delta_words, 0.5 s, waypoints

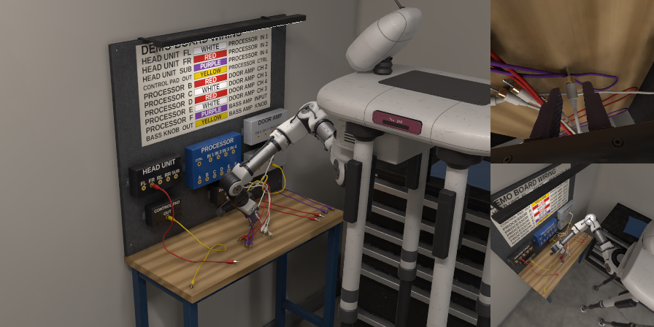R 21 1074 2131, 30 81 50, -70 -17 70, 26. Camera 1117, 0 38 93, 100 0 0

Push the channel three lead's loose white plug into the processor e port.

R right 3 down 6 away 5 tipaway 0 close 26
